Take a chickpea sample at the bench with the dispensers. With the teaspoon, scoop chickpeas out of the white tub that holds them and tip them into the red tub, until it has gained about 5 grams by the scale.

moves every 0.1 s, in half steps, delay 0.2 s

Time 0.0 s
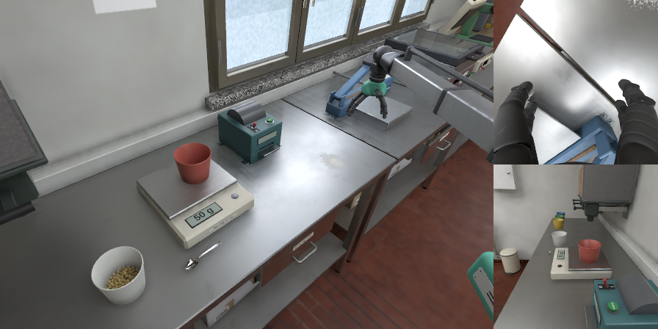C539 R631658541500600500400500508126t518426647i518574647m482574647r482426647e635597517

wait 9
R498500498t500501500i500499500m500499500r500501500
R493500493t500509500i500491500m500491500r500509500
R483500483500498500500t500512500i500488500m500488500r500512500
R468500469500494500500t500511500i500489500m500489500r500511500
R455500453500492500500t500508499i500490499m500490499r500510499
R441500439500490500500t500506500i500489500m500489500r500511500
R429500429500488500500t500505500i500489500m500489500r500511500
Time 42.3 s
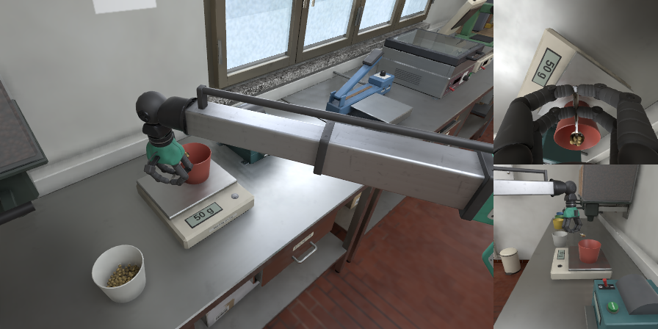C539 R448642417502599510403500524004t518490630i518510630m482509631r482491631e469581398

R509498527467500508500
R503492518465500508500
R502486512465500508500
R502482510465500508500
R504478511465500508500
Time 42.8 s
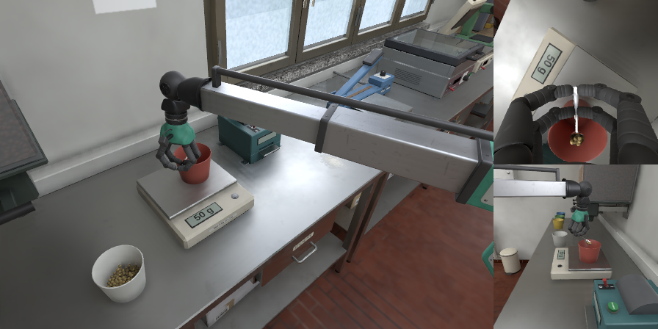C539 R450641426495598481403500524004t518490630i518510630m482509631r482491631e475581424

R504474511465500508500
R505468515465500510500
R503464518465500510500
R503460520465500508500
R503456520465500508500
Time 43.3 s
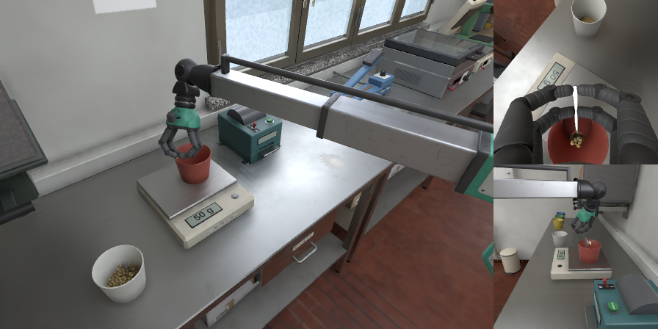C539 R451634429487586450403500524004t518490630i518510630m482509631r482491631e479581444

R506452521465500508500
R506452521467500508500
R505458519473500507500
R505464515479500506500
R504474511484500503500
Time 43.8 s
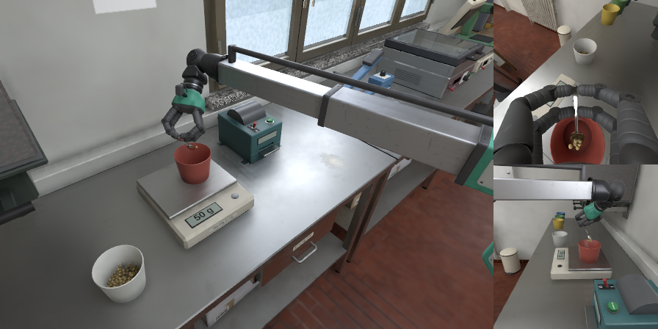C539 R452621434481565426403500524004t518490630i518510630m482509631r482491631e483581462

R501484506490498502500
hold
R500498500
hold
hold
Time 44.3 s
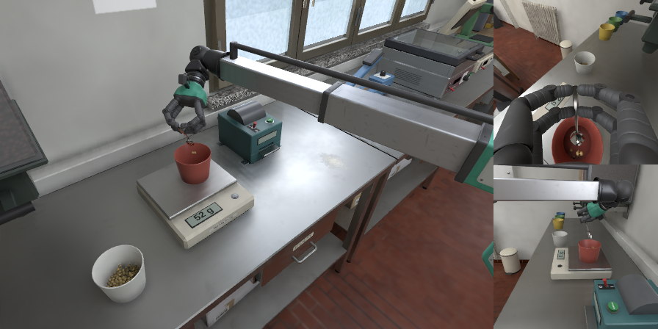C539 R453616436480557420403500524004t518490630i518510630m482509631r482491631e484581469

hold
hold
hold
hold
hold
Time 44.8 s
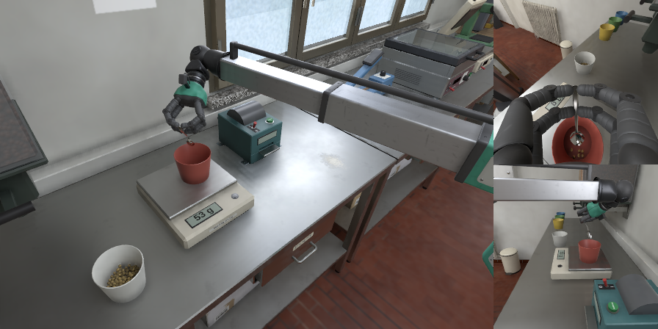C539 R453616436480557420403500524004t518490630i518510630m482509631r482491631e484581469

R496500490500502500500
R490500479
R483500460500502500500
R476500443500504500500
R471500426500504500500
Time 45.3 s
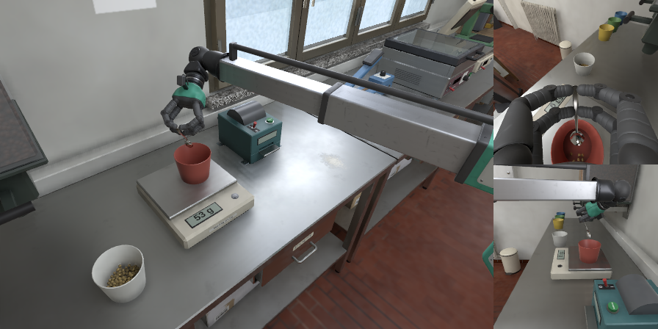C539 R451616431479557420403500525004t518490630i518510630m482509631r482491631e483581465

R464500413500506500500
R461502407500506500500
R461502407500506500500
R462500409500506500500
R459500408500506500500
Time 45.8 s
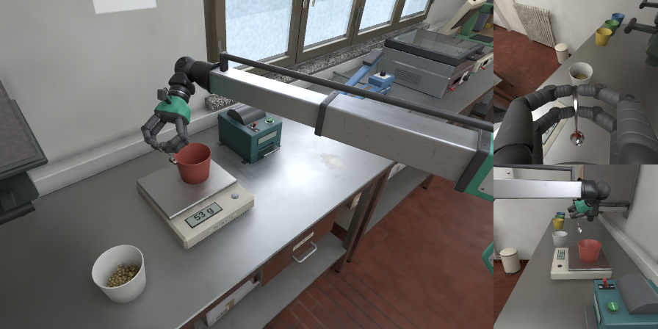C539 R441616408476557422405500530004t518490630i518510630m482509631r482491631e477581443

R461502407500506500500
R461502407502506500500
R461502407502506500500
R461502407500506500500
R462502409500506500500
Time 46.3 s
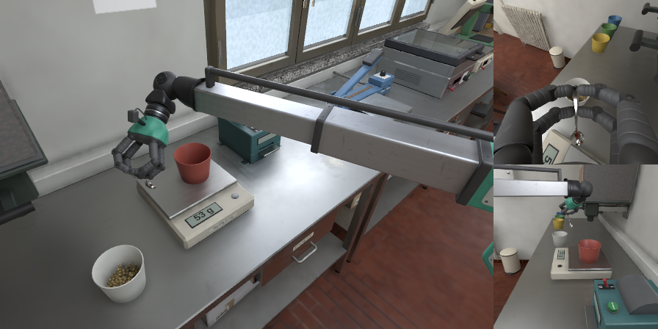C539 R431617385472558423406500534004t518490630i518510630m482509631r482491631e471581423

R462502409502506500500
R462502409502506500500
R462502411500506500500
R468502422500504500500
R474502435500504500500
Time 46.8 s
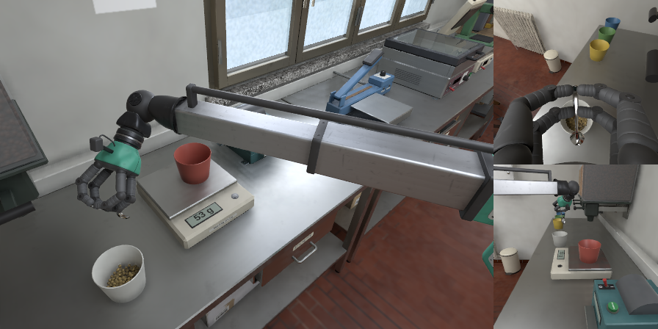C539 R420617360468559426408500539004t518490630i518510630m482509631r482491631e464581399

R482502456
R489500473500502502500
R494500491
hold
hold
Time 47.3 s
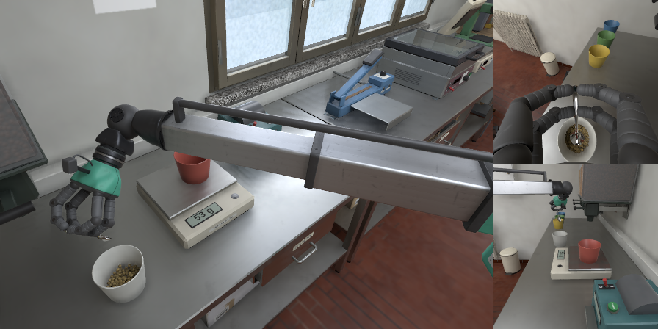C539 R414618347466559427409500542004t518490630i518510630m482509631r482491631e459581384

R500502500
R500510500e498510500
R500524500e498524500
R500538500e498536500
R500548500e498542498
R500556500e497544496
R500556500e495544497
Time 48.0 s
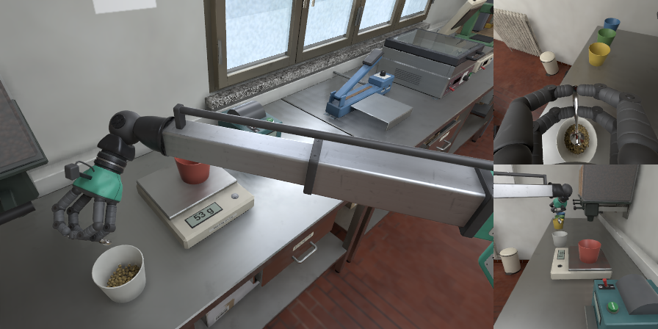C539 R414623347466559427409500542004t518490630i518510630m482509631r482491631e459586384

R500554500498500500500e497544496
R500550500e498544498
R500550500e498544498
R500550500e498544500
R500550500e498544500
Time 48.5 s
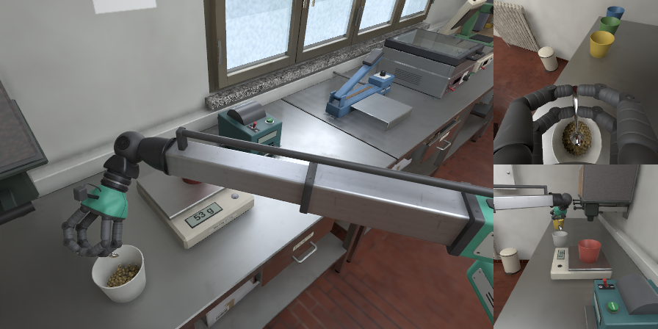C539 R414636347466561428409500542004t518490630i518510630m482509631r482491631e459599383

R500550500e498544500
R500550500e500542500
R500548500e500544500
R500548500e500544500
R500546500e500544500
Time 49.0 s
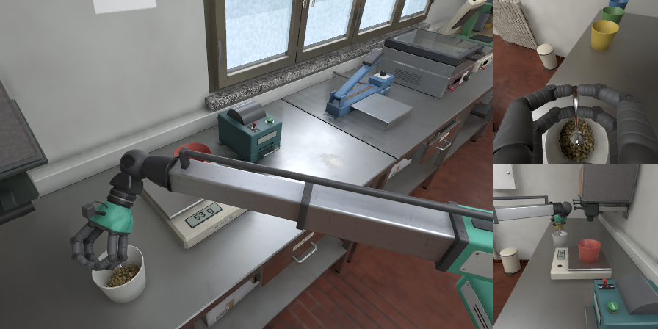C539 R414649347466561428409500542004t518490630i518510630m482509631r482491631e459611383

R500540500e501544504
R500528500e501532504
Re500514502
hold
hold
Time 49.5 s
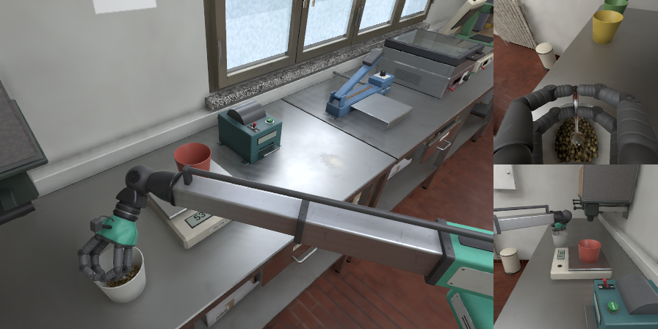C539 R414659347466559427409500542004t518490630i518510630m482509631r482491631e459623384

hold
R500504500502500500500
R500508500504500497500
R502516500508500497500
R502520502511500494500
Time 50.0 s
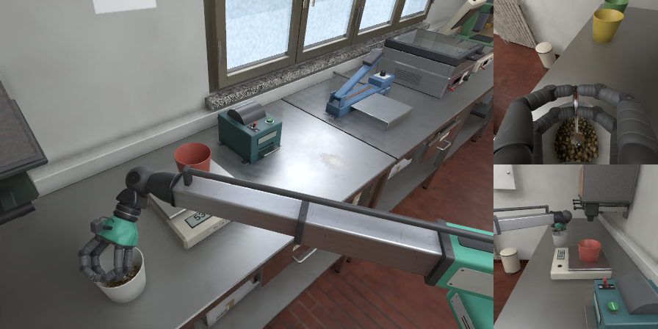C539 R414660347467561428409500542004t518490630i518510630m482509631r482491631e459623383

R503522504513500494500
R501522508513500494500
R507518515511500496500
R510512523508500497500
R510506521
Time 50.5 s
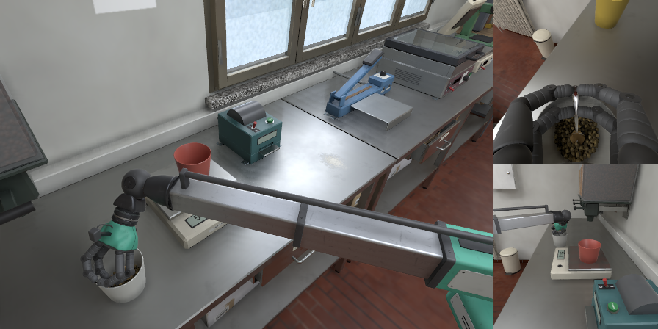C539 R415665348470569435409500542004t518490630i518510630m482509631r482491631e458623381

R506504513
R503502506
hold
hold
hold
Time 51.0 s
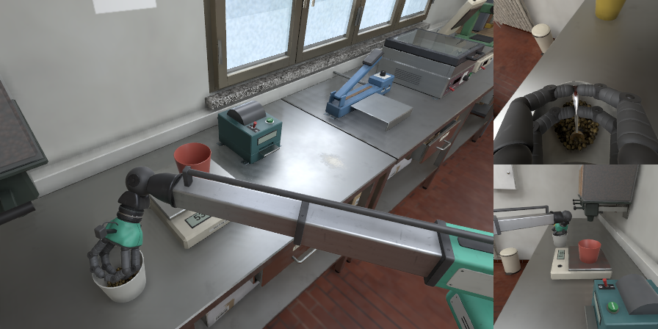C539 R417667352470571436409500542004t518490630i518510630m482509631r482491631e459623383

hold
hold
hold
R500492500e500490500
R500478500e500476500
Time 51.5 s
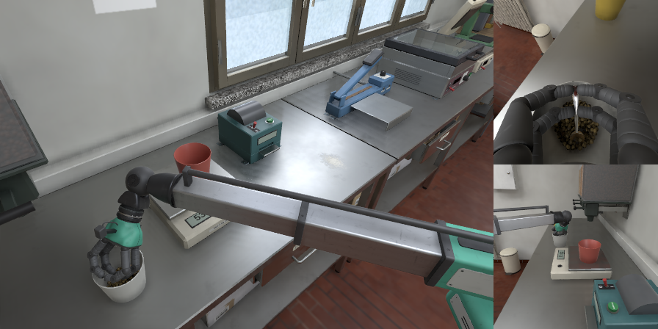C539 R417667352470571436409500542004t518490630i518510630m482509631r482491631e459623384

R500468500e500468500
R500472500e500472500
R500486500e500486500
hold
hold
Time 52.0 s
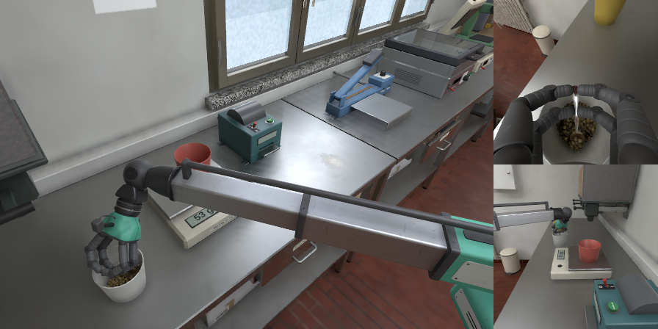C539 R417661352470571436409500542004t518490630i518510630m482509631r482491631e459618384

hold
hold
hold
hold
R500506500504500499500
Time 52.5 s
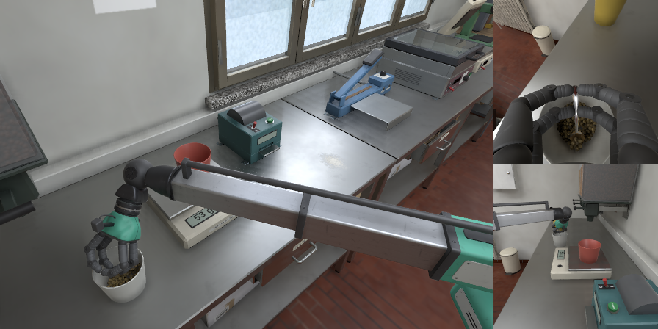C539 R417661352470571436409500542004t518490630i518510630m482509631r482491631e459617384

R500512500508500497500
R497518496513500494500
R497522492515500493500
R497518492513500494500
R497512496509500494500
